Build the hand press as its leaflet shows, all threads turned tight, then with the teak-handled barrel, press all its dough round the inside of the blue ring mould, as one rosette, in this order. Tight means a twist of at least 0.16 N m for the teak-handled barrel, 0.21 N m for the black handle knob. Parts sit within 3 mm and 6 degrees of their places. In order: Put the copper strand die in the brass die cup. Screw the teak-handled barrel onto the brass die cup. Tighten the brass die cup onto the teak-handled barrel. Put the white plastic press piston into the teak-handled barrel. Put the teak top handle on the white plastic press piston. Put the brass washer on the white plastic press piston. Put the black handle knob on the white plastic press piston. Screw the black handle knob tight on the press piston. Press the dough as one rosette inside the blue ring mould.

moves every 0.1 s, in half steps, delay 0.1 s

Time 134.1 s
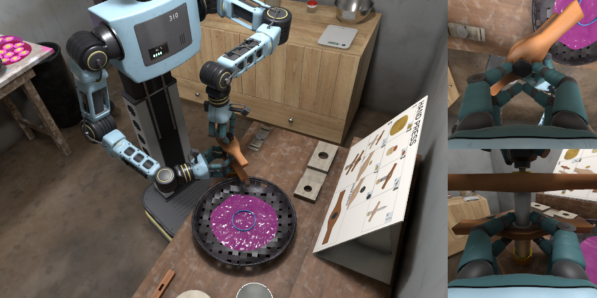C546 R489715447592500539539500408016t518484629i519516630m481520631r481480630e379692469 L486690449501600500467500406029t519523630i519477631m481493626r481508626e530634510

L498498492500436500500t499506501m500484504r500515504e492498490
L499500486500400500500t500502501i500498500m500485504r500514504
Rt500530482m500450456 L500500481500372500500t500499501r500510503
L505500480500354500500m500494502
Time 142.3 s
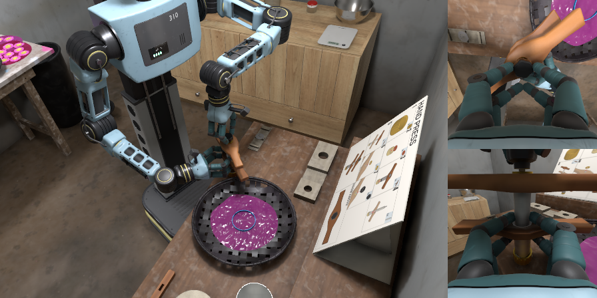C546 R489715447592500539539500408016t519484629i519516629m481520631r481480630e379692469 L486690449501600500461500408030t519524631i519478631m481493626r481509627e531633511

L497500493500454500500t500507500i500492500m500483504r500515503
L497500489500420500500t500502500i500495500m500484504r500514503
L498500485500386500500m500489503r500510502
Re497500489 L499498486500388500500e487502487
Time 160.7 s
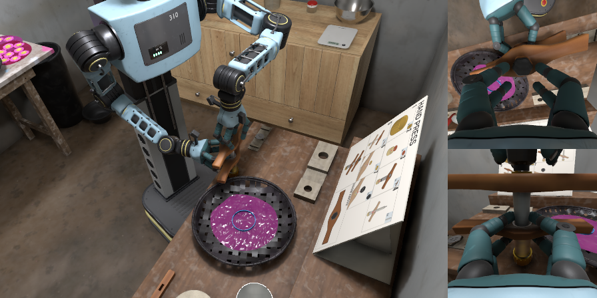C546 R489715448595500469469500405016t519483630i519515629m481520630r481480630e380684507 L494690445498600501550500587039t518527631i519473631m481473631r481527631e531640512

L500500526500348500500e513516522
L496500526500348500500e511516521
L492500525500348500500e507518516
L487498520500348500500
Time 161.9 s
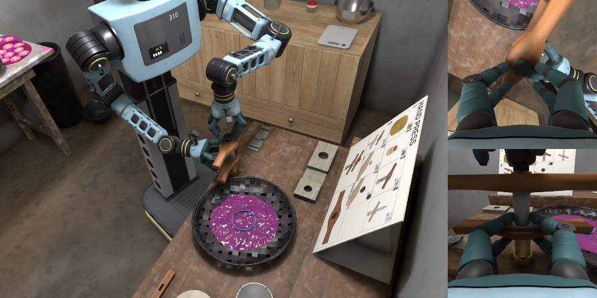C546 R489715448595500469469500405016t518483630i519515629m481520630r481480630e380684507 L488690452500600498404499472039t518527631i519473631m481473631r481527631e529649516

hold
hold
hold
hold
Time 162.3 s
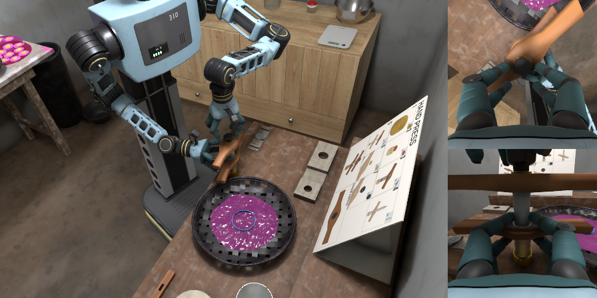C546 R489715448595500469469500405016t518483630i519515629m481520630r481480630e380684507 L488690452500600498408499461039t518527631i519473631m481473631r481527631e529650515

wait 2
L499500502500502500500t500490500i500505500m500505500r500496500
L499500502500504500500
L499500502500506500500t500496500i500505500m500505500r500496500
L501500503501512498500t500503500i500505500m500505500r500496500
L505500503500534500500i500500499m500505500r500496500
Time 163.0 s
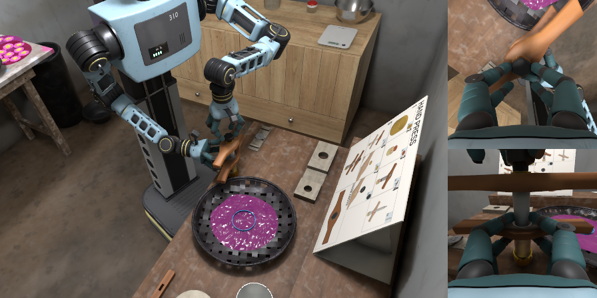C546 R489715448595500469469500405016t518483630i519515629m481520630r481480630e380684507 L488690452500600498407499464029t518521631i519476631m481478631r481523631e529649515

L510500504500562500500i500499500r500496500
L515498502500598500500t500492498i500512497m500510497r500490497
L519498500498628499500t500476490i500535483m500531483r500469484e518474509
L521498496498646499500t500465480i500549464m500545464r500455465e516470505
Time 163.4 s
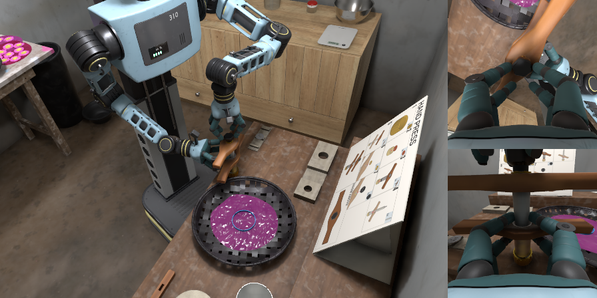C546 R489715448595500469469500405016t518483630i519515629m481520630r481480630e380684507 L490690452500600499400500499026t518521630i519479631m481486630r481515629e531647516

L520498491499654502500t500463477i500551457m500539463r500460464e513470501
L518498485499658502500t500464478i500551458m500534469r500465470e508472495
L516496482499658502500t500465479m500534470
L511498478499660502500i500550459m500533470r500467471
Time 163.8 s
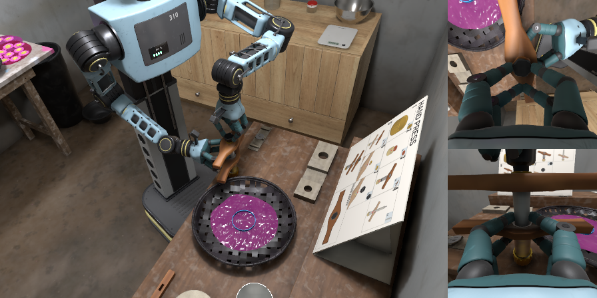C546 R489715448595500469469500405016t518483630i519515629m481520630r481480630e379685507 L493690451498600499432500574023t518519629i519480630m481496625r481505625e533643516

L506496478500660500500t500466480i500550460m500533471r500467472
L500496477500660500500t500466481i500549462m500532472
L496496476500658500500t500467481m500532473r500468473
L489498477499658502500e485478475
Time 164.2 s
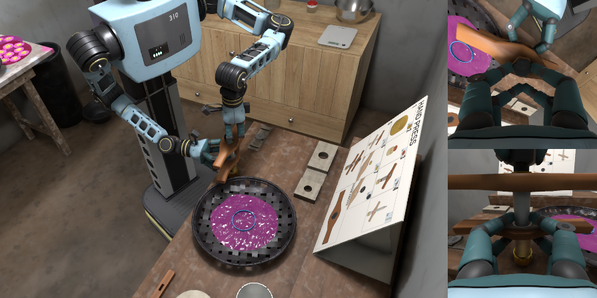C546 R489715448595500469469500405016t518483630i519515629m481520630r481480630e379685507 L495690447498600501513499599023t518519629i519480630m481496625r481505625e531640513

L485498479499658502500t501467482i500549463m500531474r500469474e486478477
L480496483499660502500i500548463e484480476
L478496486499660502500e485484479
L475496492497660501500e487488483
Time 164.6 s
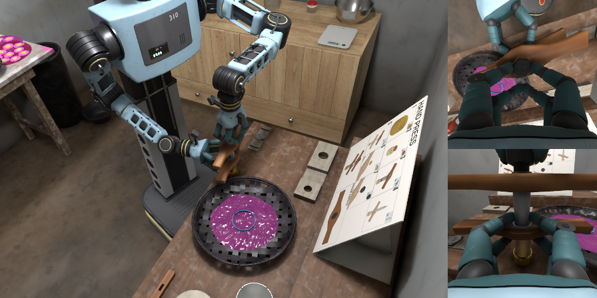C546 R489715448595500469469500405016t518483630i519515629m481520630r481480630e380685507 L492690444499600502584500554023t519519629i519480630m481496625r481505625e529637509

L473498498497660501500e489486484
L472498504500658500500t499468483i500548464m500531475r500469476
L473498509500658500500
L477496514500658500500
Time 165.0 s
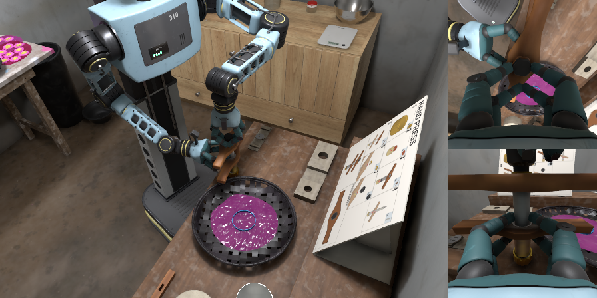C546 R489715448595500469469500405016t518483630i519515629m481520630r481480630e380684507 L488690443501600502592500461023t519519629i519480631m481496625r481505626e527635508

L480496518500656500500
L484496518500640500500t500469483i500547465m500530475r500470475
L490496517500616500500
L494496513500578500500t500469484i500547466m500529476r500471476e505490503
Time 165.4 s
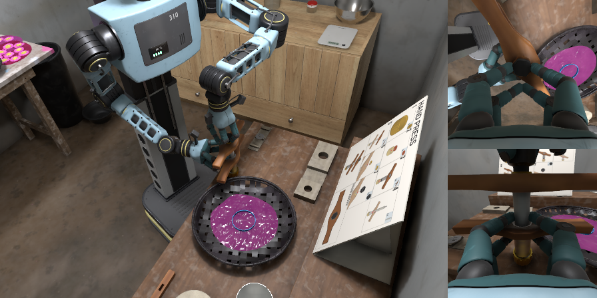C546 R489715448595500469469500405016t518483630i519515629m481520630r481480630e380684507 L486690445502600500544500410023t519519629i519480631m481496626r481505626e528635508

hold
hold
hold
hold
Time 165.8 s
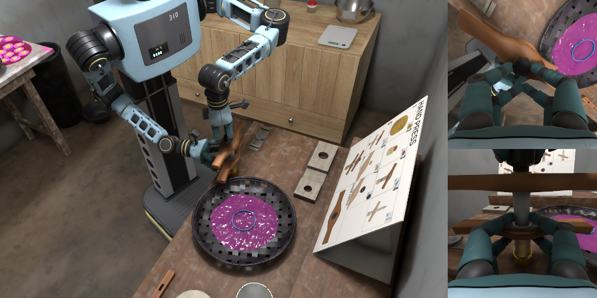C546 R489715448595500469469500405016t518483630i519515629m481520630r481480630e380684507 L485690447502600500520500402023t519519629i519480631m481496626r481505626e529634509

Ri500457467m500451455
Lt500470485i500546467m500529477r500471478
hold
L497496501
L496494502
hold
L497494501
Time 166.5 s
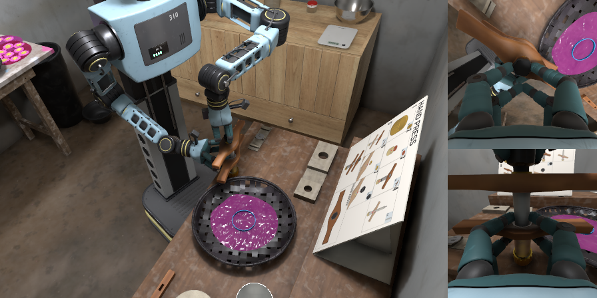C546 R489715448595500469469500405016t518483630i519515629m481520630r481480630e380684507 L485690446501600500520500402023t519519629i519480630m481496626r481505626e529634509

hold
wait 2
L497494505501522498500i501546468m500528478r500472478
L496494510501542498500
L497494512500558500500
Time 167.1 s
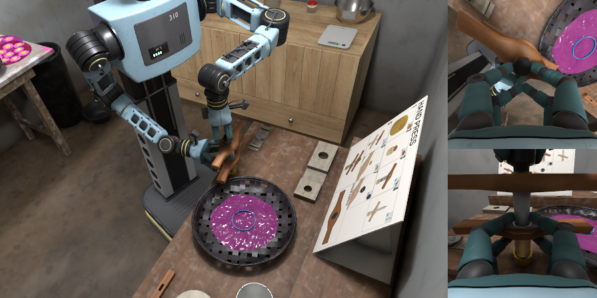C546 R489715448595500469469500405016t518483630i519515629m481520630r481480630e380684507 L485690447502600500512500401023t519519629i519480631m481496626r481505626e529634509

L499494513500562500500t499471486i501546468r500472479
L499494509500548500500
Li501545468m500527479r500473479
Li501544470m500527480r500473480
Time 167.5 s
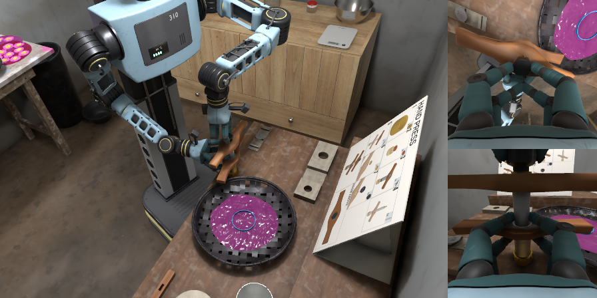C546 R489715448595500469469500405016t518483630i519515629m481520630r481480630e380684507 L485690448501600500484500401023t519519630i519480631m481496626r481505626e530633510

Lt500472486i501544470
Lt500472487i501544471m500526481r500474481
Ri500458469 Lt500473487i501543471
Rt500524488i500466479m500457469r500543467 Lt499479491i501535481m500520487r500480487
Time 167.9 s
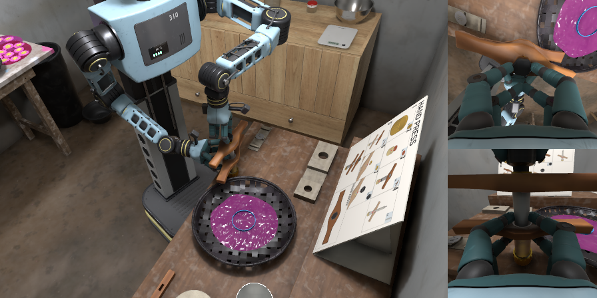C546 R489715448595500468468500405016t518483630i519515629m481520630r481480630e380684507 L485690448501600500483500401023t519519630i519480631m481496626r481505626e530633510

R501500503497498501500t500509497i500487495m500483493r500518493e493506489 L499494502498498499500t500493498i500513496m500507497r500493497
R501500503496498502500t500499500i500501500m500501500r500499500e491506485 L499494502498496499500t500501500i500499500m500499500r500501500
R501500503499500502500t500497500i500503500m500503500r500497500e489506487 L497496501501494498500t500503500i500497500m500497500r500503500
R499498502503500499500t500495500i500504500m500504500r500495500e493504489 L497496501501490498500t500505500i500496500m500496500r500504500
Rt500486500i500515501m500512500r500487500e497502493 L499498497501470498500t500512500i500490499m500482503r500517503
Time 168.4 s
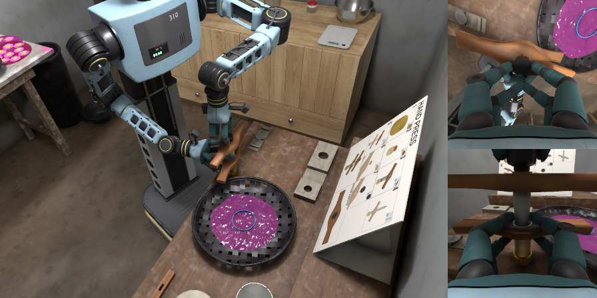C546 R489715448595500469469499405022t519480630i519518629m481523631r481477630e379685505 L485690448501600500485500401029t519522630i519476631m481493627r481508627e529633509

R496498502500500500500i500515501m500512500r500489500 L501500494500446500500t500510501i500492500m500480504r500519504
R484500507i500512501m500507500r500493500 L503500488500414500500t500505501i500495500m500482504r500517504
R468500511t500497501i500505501r500498501 L505500484500390500500i500499500m500489502r500511502e490502489
R456498515 L508498484500374500500m500494501
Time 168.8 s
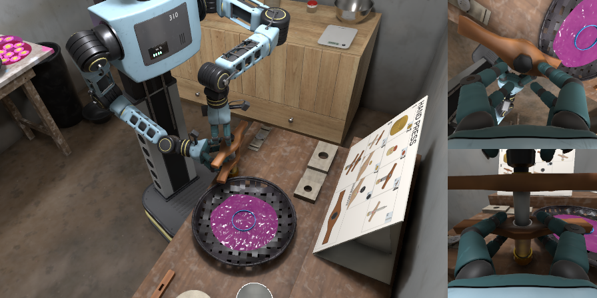C546 R488715448595500469469500405048t519467630i519532630m481533631r481467630e377684506 L485690447501600501517500401046t519532631i519469631m481474630r481526631e528634508

R448498515497500501500 L510498483501366498500
R450496509490496501500 L514498485501364498500m500498500
R454494502476494504500 L517500487500366500500r500501500
R459490487451488508500 L517500492498380499500
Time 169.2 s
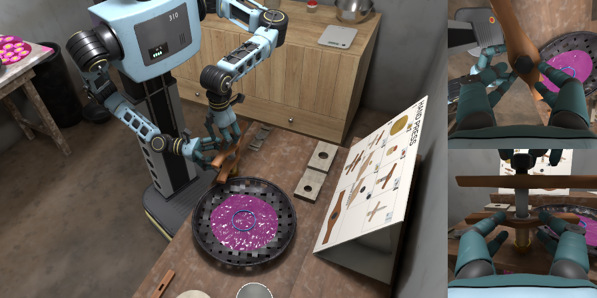C546 R480714450595500470470497405050t519467631i519533631m481533631r481467631e372681509 L487689444501600502578501437046t519531631i519469631m481470631r481530631e527635507

R465486474424484512500 L515500495500400500500
R467482466405478517500 L510500499500432500500e502500501
R471480463395476518500
R474480463390474519500
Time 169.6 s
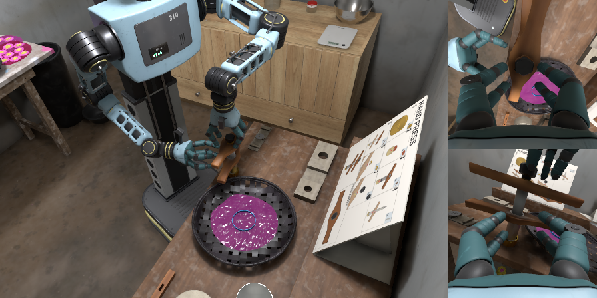C546 R474712446598497479480458412050t519467631i519533631m481533631r481467631e368683504 L489690443500600502599501484046t519531631i519469631m481470631r481530631e528636508

R476482462390474519500
R477480460390474519500e472512434
R478478459390476519500e472508431
R480478455397476519500
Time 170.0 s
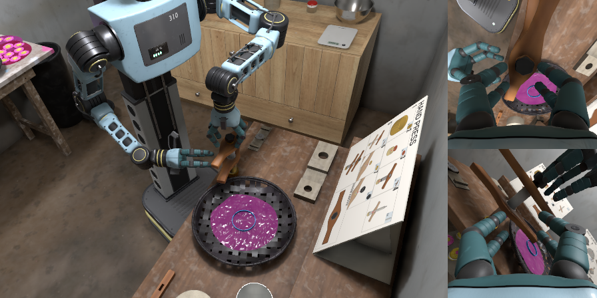C546 R471709440600501495498413450050t519467631i519533631m481533631r481467631e364685494 L489690443500600502599500488046t519531631i519469631m481470631r481530631e528635508

R485478456408480516500
R504482463434486512500
R522488471461492507500
R538494481
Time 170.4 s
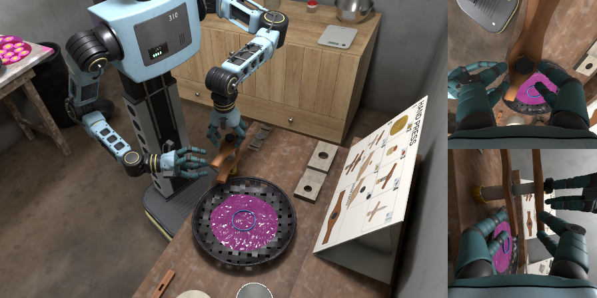C546 R469706434600509503509401496050t519467631i519533631m481533631r481467631e362686485 L489690442500600502599500488046t519531631i519469631m481470631r481530631e528635508

R543496487
R533498492
R519498495
hold
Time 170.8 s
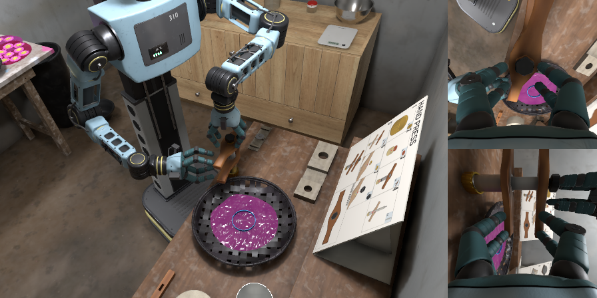C546 R475706431599510504510401501050t519467631i519533631m481533631r481467631e366688481 L489690442500600502599500488046t519531631i519469631m481470631r481530631e528635508

hold
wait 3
L501500503
L501502503
hold
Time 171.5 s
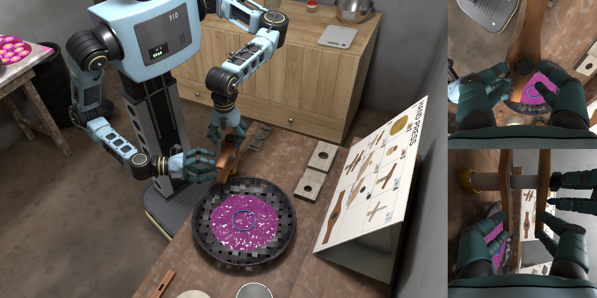C546 R476706431599510503510401500050t519467631i519533631m481533631r481467631e366688481 L489690443500600502599500488046t519531631i519469631m481470631r481530631e528635508

hold
hold
L502498504500502500500t499494500i500506500m500506500r500494500
L504498505t499488500i500512500m500512500r500488500
L504498505500506500500t500488500i500512500m500512500r500488500
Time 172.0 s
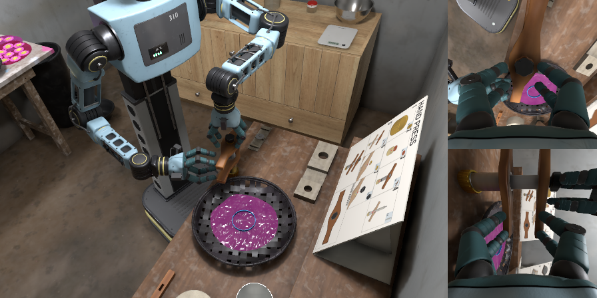C546 R476706431599510503510401500050t519467631i519533631m481533631r481467631e366688481 L490690443500600502599500488040t519528631i519472631m481472631r481528631e528636508

L502498504500506500500t500489500i500512500m500511500r500489500
L501500503500508500500t500491497i500515495m500514495r500486495
L499500502500510500500t500478489i500534482m500531483r500470483
L496500502500522500500t500467480i500548464m500541468r500459468
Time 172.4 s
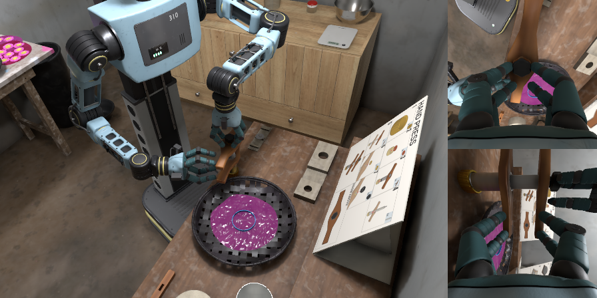C546 R476706431599510503510401500050t519467631i519533631m481533631r481467631e366688481 L490690443500600502599501484025t519520631i519479632m481488629r481512629e528636508

Rm500500501 L492498505498538499500t500466479i500548462
L490498505498560499500t500466478i500549459m500532472r500468472
L488498509498574499500t499465477i500550457m500533470r500467470
L488498509500576500500
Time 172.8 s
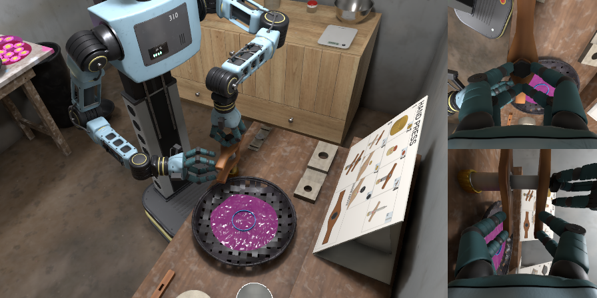C546 R475706431599510503510401500050t519467631i519533631m481532631r481467631e366688481 L489690443500600502593500463022t520518630i519481631m481495625r481505625e528635508

L489498507500568500500
L491498506500546500500
L495498504500526500500
Rm500502501
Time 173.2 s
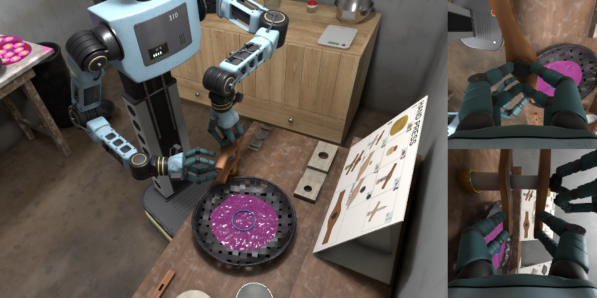C546 R475706431599510503510400500050t519467631i519533631m481532631r481467631e366688482 L488690444501600502576500435022t519518630i519481631m481495625r481504625e528635508

hold
hold
Rm500503500
Rm500501500 Lt499474484i500538466m500536467r500465468
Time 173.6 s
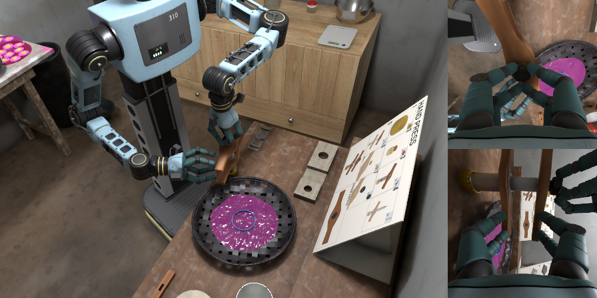C546 R475706431599510503510400500050t519467631i519533631m481533632r481467631e366688481 L488690444501600501574500432000t519508626i519493626m481495625r481504625e528635508

Lt499480489i500531477m500529478r500471478
Lt500493497i500512494m500511494r500489494
Lt500501500i500499500m500499500r500501500
Lt500504500i500497500m500497500r500503500
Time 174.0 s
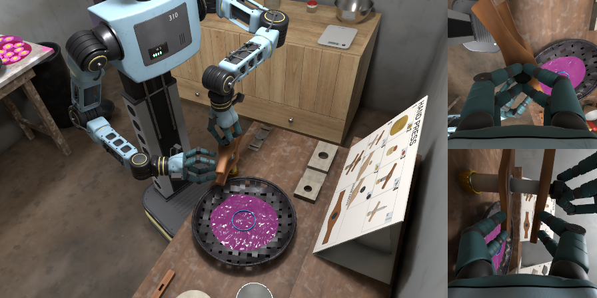C546 R476706431599510503510401500050t519467631i519533631m481534632r481467631e366688481 L488690444501600501573500432000t519508626i519492627m481495625r481505625e528635508

Lt500505500i500496500m500495500r500505500
Lt499517502i500482502m500483503r500520504
Lt499522504i500477503m500481505r500527506
Lt499523504i500482503m500483505r500530506
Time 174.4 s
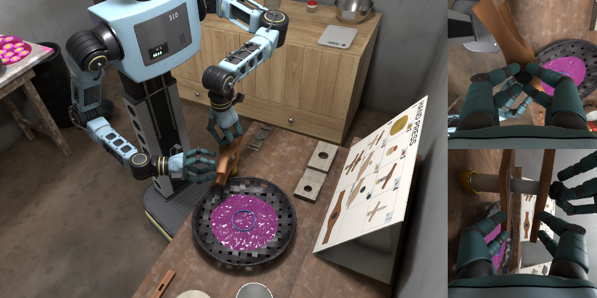C546 R476706431599510503510401500050t519467631i519533631m481534632r481467631e366688481 L488690444501600501573500432022t519520628i519482628m481485627r481513626e528635508

Lt499518502i500492502m500489503r500527504
L501504503t499512501r500522503
Lt499502500m500496500r500509502
Lt499490500m500498500r500497501
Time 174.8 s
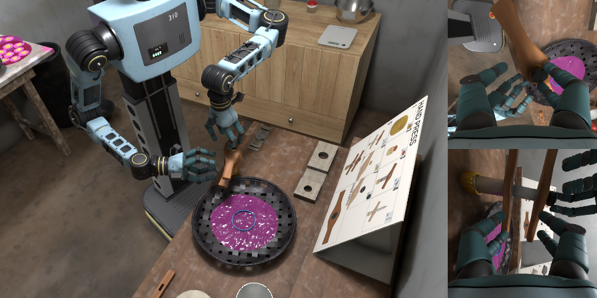C546 R475706431599510503510401500050t519467631i519533631m481534632r481467631e366688481 L488689444501600501573500432058t519544631i519470631m481471631r481538630e528635508

Lr500495500
Lt499489500r500495500
Lt500495500r500498501
Li500504500m500504500r500497501
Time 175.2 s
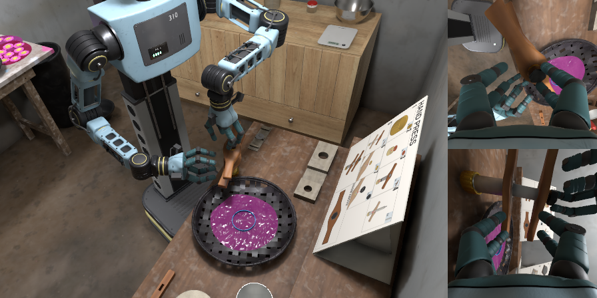C546 R475706431599510503510401500050t519467631i519533631m481534632r481467631e366688481 L488689444501600501573499432048t519534631i519470631m481470631r481530630e528635508

Lt500484496i500524493m500524493r500478494
Lt499473491i500538483m500538483r500464484
Lt499476493i500530487m500530487r500471488
Lt499494499i500506498m500506498r500494499
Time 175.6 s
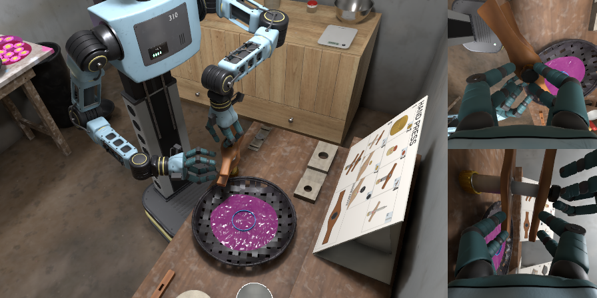C546 R476706431599510503510401500050t519467631i519533631m481534632r481467631e366688481 L488690444501600501573500432005t519514626i519494624m481494623r481506623e528635508

Lt500507503i500490504m500490505r500509505
Lt500510504i500485506m500485506r500515506
Lt500503503i500497504m500498504r500505505
Lt500507502i500489503m500489503r500514505
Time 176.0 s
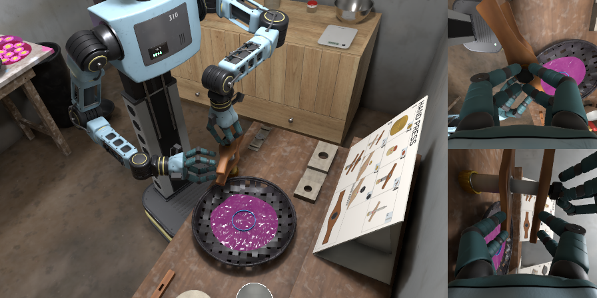C546 R475706431599510503510401500050t519467631i519533631m481534632r481467631e366688481 L488689444501600501573500432019t519520629i519485628m481485628r481511626e528635508

Lt500506501i500492502m500491502r500513505
Li500490501m500489501r500515504
Lt499504501i500493501m500493501r500513504
Li500495500m500495500
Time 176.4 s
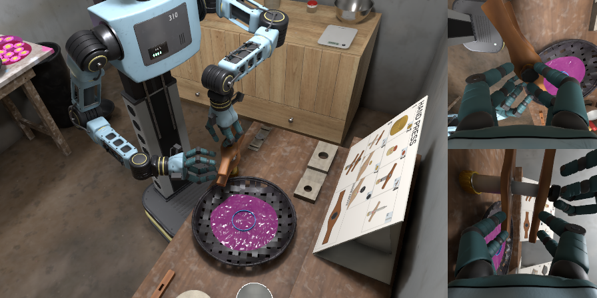C546 R476706431599510503510401500050t519467631i519533631m481534632r481467631e366688481 L488689444501600501573500432034t519527630i519477630m481477630r481518628e528635508

Lt499501500r500509502
Lt500501500i500497500m500497500r500509502
L501506505
L500506507i500498501r500508502
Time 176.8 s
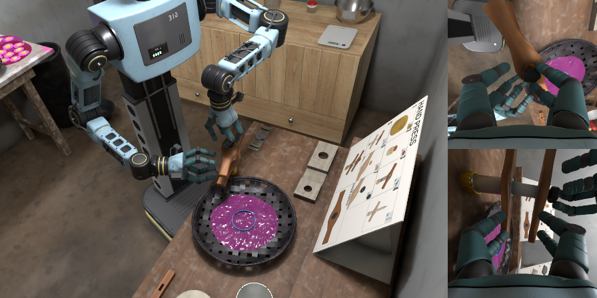C546 R475706431599510503510401500050t519467631i519533631m481534632r481467631e366688481 L487689444501600501573500432041t519530631i519473630m481473630r481521629e528635508

L500506512
L501504514
L498504518
L500504519r500507502
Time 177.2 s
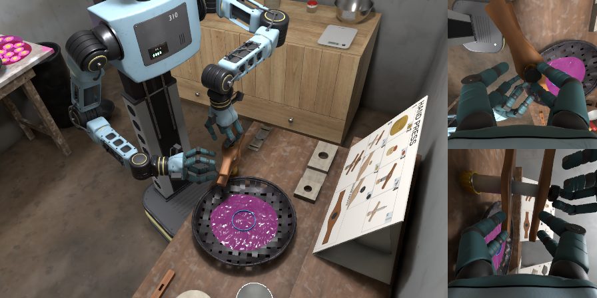C546 R475706431599510503510401500050t519467631i519533631m481534632r481467631e366688481 L487689445501600501573500432043t519530631i519471631m481472630r481522629e529635509

L499504521
L498504518
L500502516
L499500513
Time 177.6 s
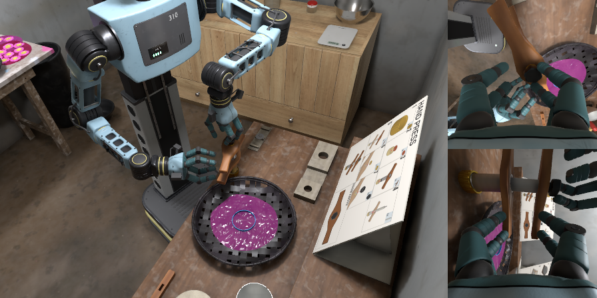C546 R476706431599510503510401500050t519467631i519533631m481534632r481467631e366688481 L487689448501600501573500432043t519530631i519471631m481472630r481523629e530635510

L498498511
L500496507
L500494504
L501494503
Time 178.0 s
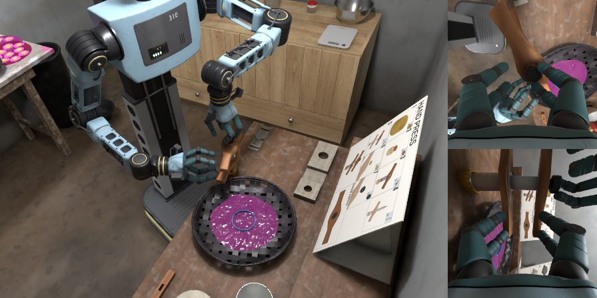C546 R476706431599510503510401500050t519467631i519533631m481534632r481467631e366688481 L487689449501600501573500432043t519531631i519471631m481472630r481524630e531635511

L501494503
hold
hold
hold
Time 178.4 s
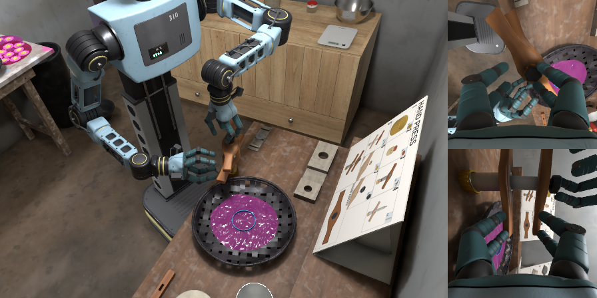C546 R476706431599510503510401500050t519467631i519533631m481534632r481467631e366688481 L487688449501600502574500432043t519530631i519471631m481472630r481527631e531635511

L499496502
L498492503
L498488503
L500486504t500501500i500498500m500497501r500502500
